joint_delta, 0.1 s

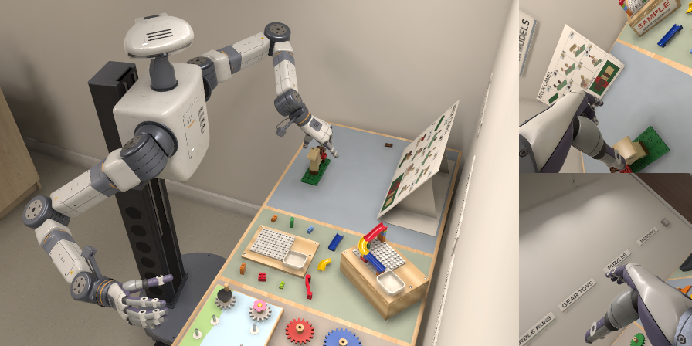R joints -61 17 65 123 6 25 130, 253 -555 328, 93 35 9, 30 -87 39, 96, tips 15 -12 123, 21 106 124, 4 106 125, -13 107 122, -28 104 102. L joints 95 59 -109 132 40 -74 63, 478 229 158, 7 30 -95, -96 27 1, 71, tips 16 12 123, 15 -105 124, 6 -44 74, -10 -40 66, -21 -39 59. Torso joints 673. Base. Camera 649 -1125 1206, -21 73 -64, 97 25 -4

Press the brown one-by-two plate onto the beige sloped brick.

R500500500500500500500500 L495516517454528504526480t500485500i500512502m500500500l500500499 B500500500
